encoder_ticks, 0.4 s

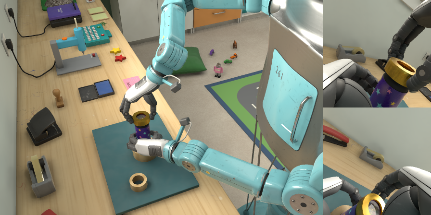R joints 91 44 -104 118 40 -73 92, 491 -168 933, 0 1 -100, 100 -10 0, 47, tips 16 15 124, 24 77 125, 7 78 125. L joints 23 -4 -43 75 19 -18 65, 491 -163 861, 8 -92 -38, -100 -9 0, 40, tips 15 -18 124, 21 -73 125, 4 -74 125. Torso joints 331. Base. Camera 523 552 1536, -11 -77 -62, -98 18 -6
3083,2546,860,3390,2501,1213,3100,47,16,15,124,24,77,125,7,78,125,2304,2000,1559,2902,2260,1847,2786,40,15,-18,124,21,-73,125,4,-74,125,331,0,0,2048

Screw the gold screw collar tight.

3048,2436,907,3322,2558,971,3373,33,16,32,121,23,68,124,6,69,123,2304,2000,1559,2900,2261,1849,2786,25,16,-36,121,20,-61,122,4,-67,123,332,0,0,2048
